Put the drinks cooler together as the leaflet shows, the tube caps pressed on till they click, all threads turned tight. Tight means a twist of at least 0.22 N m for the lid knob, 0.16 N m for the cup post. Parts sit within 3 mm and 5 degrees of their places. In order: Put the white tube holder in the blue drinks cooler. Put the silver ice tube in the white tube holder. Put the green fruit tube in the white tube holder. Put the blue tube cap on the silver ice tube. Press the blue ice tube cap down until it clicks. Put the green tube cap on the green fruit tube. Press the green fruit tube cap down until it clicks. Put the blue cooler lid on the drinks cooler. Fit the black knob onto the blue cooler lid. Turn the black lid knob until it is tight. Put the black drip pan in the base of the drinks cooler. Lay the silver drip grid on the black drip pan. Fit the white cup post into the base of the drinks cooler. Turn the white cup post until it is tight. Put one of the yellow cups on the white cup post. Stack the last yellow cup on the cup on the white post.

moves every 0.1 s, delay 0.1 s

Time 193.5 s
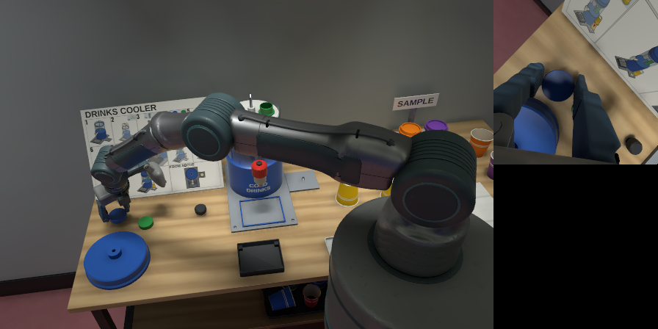C540 R395722474485594532585495553052e479612419

R540447516499533499500
R544449516499536499500
R547449517499538499500
R548450516499538499500
R549452515499538499500
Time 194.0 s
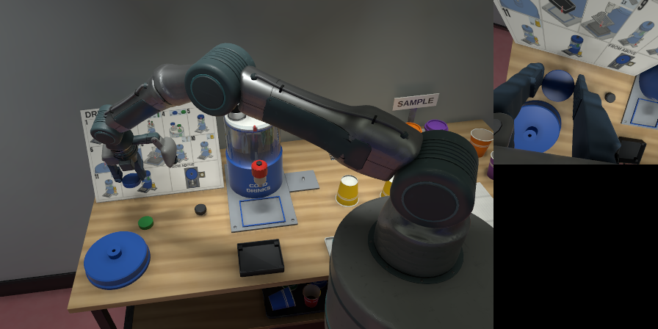C540 R413696482504594534600495500052e485588422

R549453514499537499500
R549453514500538499500
R550454514500538499500
R552455514500538500500
R553457514500539500500
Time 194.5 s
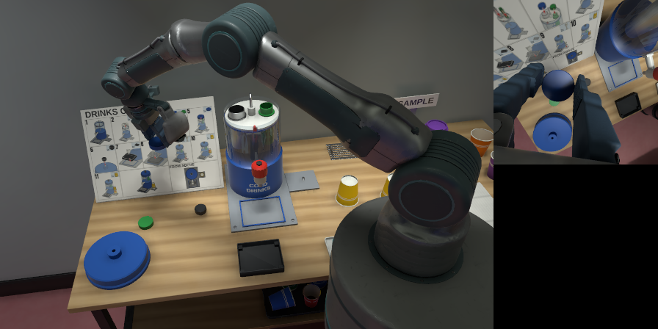C540 R437672489524594524579495439052e495573427

R554459514500540499500
R554465514500541499500
R554471514500540499500
R551481513499537499500
R545490511499531499500
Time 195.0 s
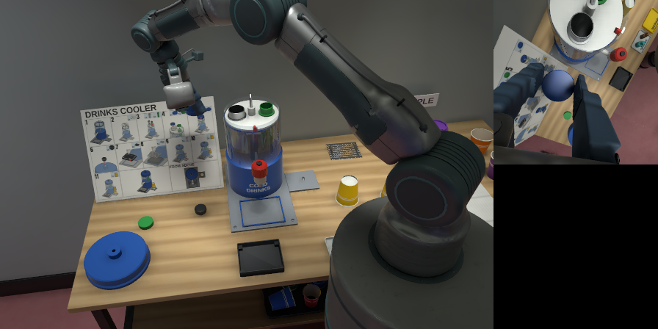C540 R463654497534594504522496403052e508562434

R535498508499524499500
R525501505500517500500
R514502502500510500500
hold
hold
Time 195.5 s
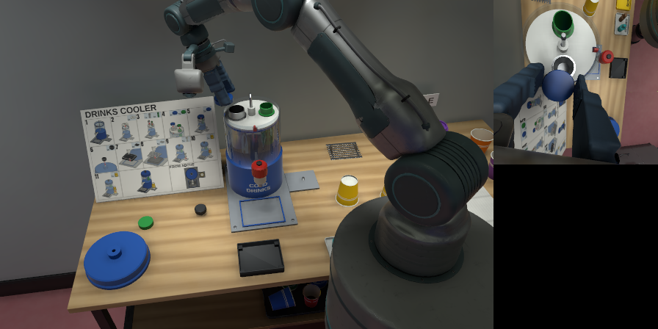C540 R478653502533594489483495402052e516560441

hold
hold
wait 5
R508502498
R514505497
R519507496
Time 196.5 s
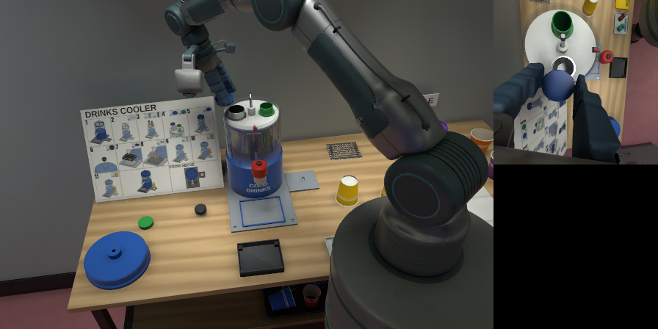C540 R479653501533594489483495402052e517560441

R518507496
R513507497
R508507498
R504507499
R503506499
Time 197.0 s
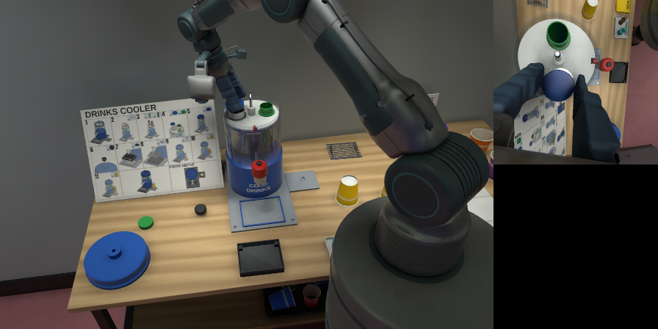C540 R485658500533594489483495402052e520557440

R502505499
R501504499
R501506500
hold
R502506499
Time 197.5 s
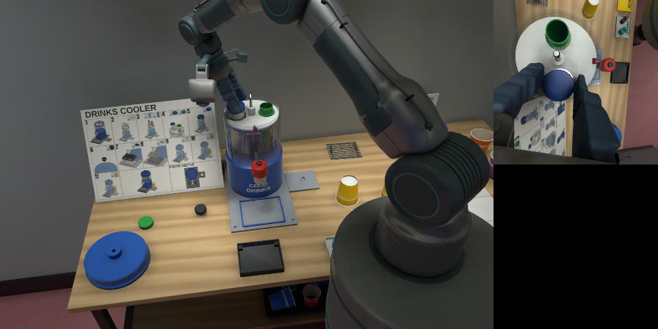C540 R486660500533594489483495402052e519558441

hold
R502502499500500500500
hold
hold
R503497498500500500500
R503494498502500499500
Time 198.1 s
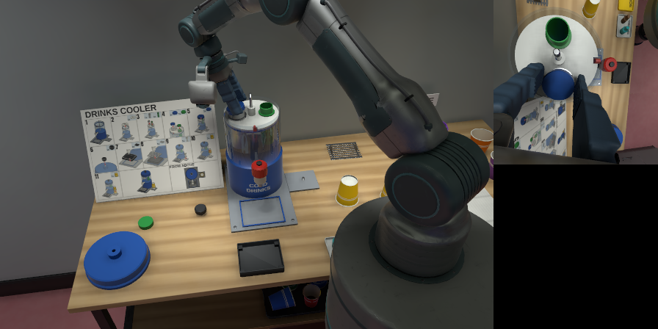C540 R485660501533594490483496402052e519558441

R502494497507500498500
R500496496512500498500
R500500496510500499500
R501501499
R502502502
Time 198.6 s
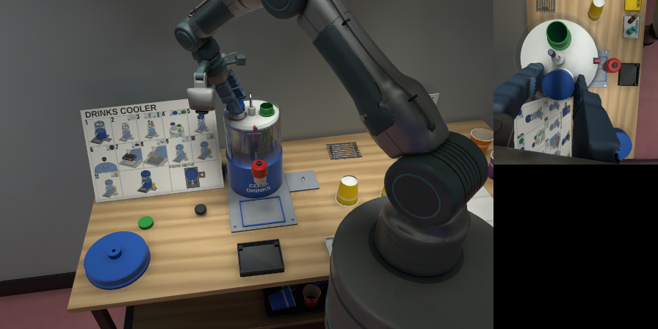C540 R486659499535594501483508402052e519553436

R503501503
R502501502499500500500
R502501501498500500500
R502501500493500501500
R501499500488500502500
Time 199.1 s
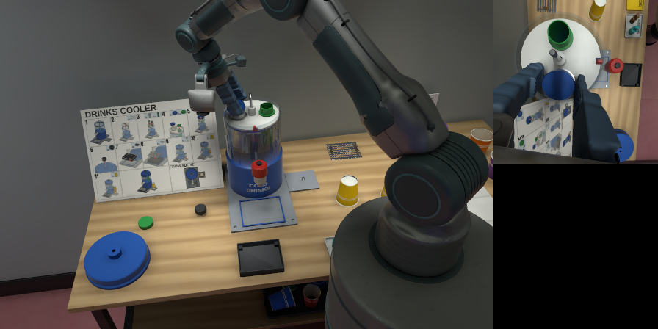C540 R486661501535594500483507402052e519555437

R501499500490500502500
R501501498
hold
hold
hold
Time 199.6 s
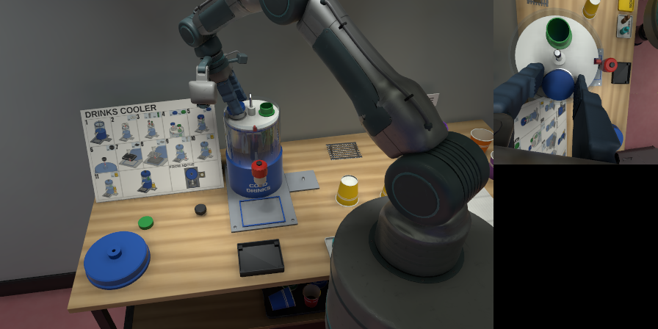C540 R486661501533594490483496402052e519558441

hold
R502501498499500500510
hold
hold
hold
R501496499
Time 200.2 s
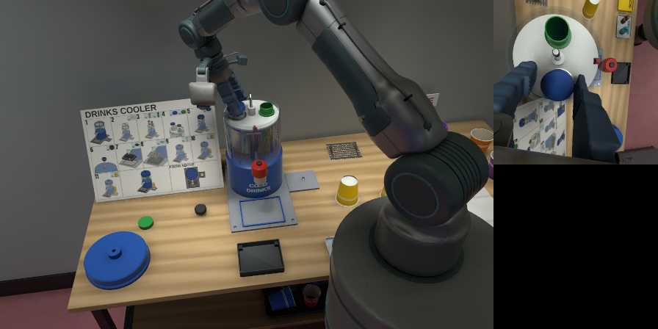C540 R486661500534594489483495402062e519558441

R501492497
R501489497502499500500
R501487499505498500500
R502489506506498499500
R503492515
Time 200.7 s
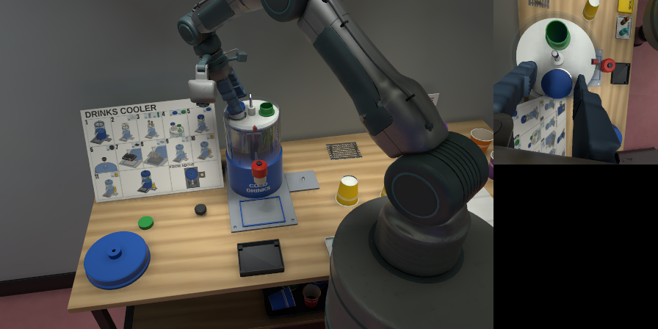C540 R486658500534594493484498401062e520556439

R504498520
R504502518
R503504511
R502505504
R501507501
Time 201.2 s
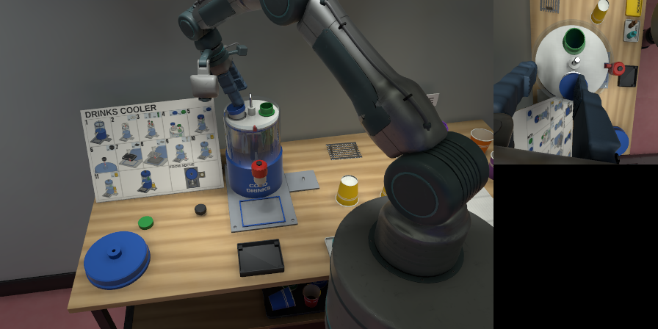C540 R487658508535594495485501401062e520559442

R501510500
R501513500
R501516499
R501517499
hold
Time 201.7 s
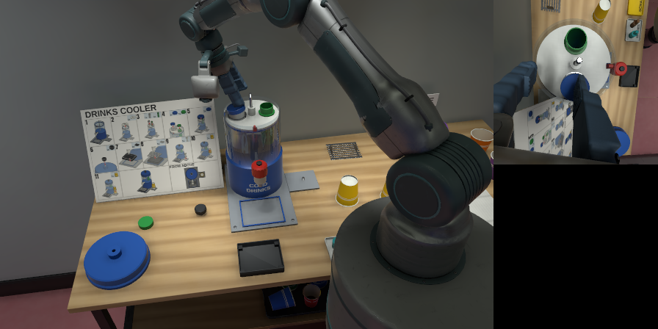C540 R487658508534594496485501401062e519560443

hold
R501512499
R501507499
R502505499
R502504499
R503504499
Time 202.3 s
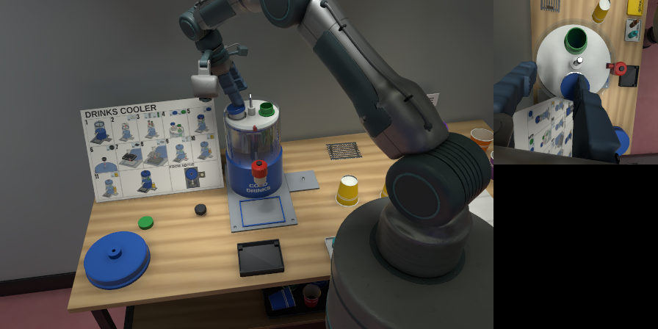C540 R487658508534594495485501401062e519560443

R504503499
R505503498
hold
R505503498
hold
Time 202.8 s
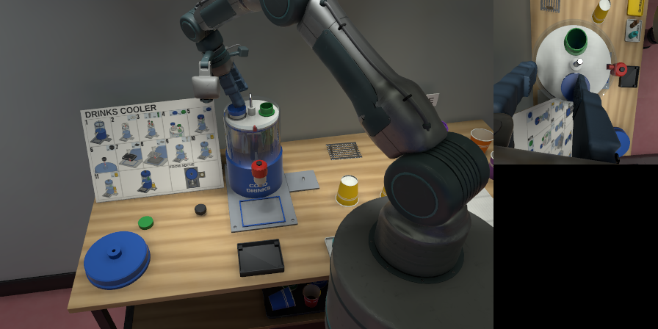C540 R487659508534594496485501401062e520560443

hold
R501501498
R499502498
R499505498
R499509499
R500512499
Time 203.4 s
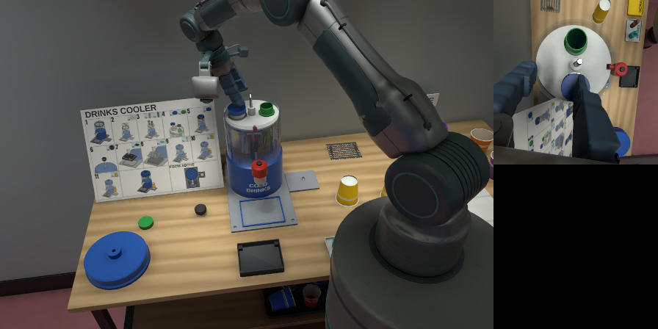C540 R487659508534594496485501401062e520560443

R500514499
hold
hold
R500508498
R500504498
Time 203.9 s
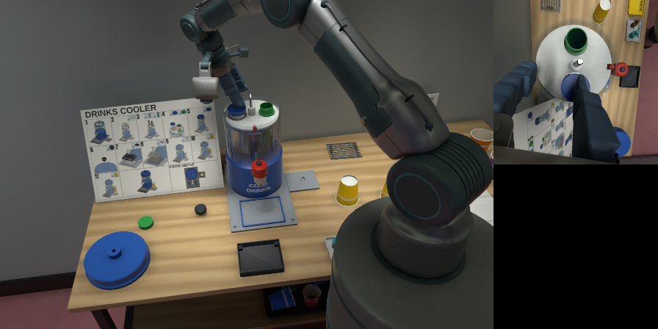C540 R487659508534594496485501401062e519561443

R500501498
R499500497
hold
hold
hold
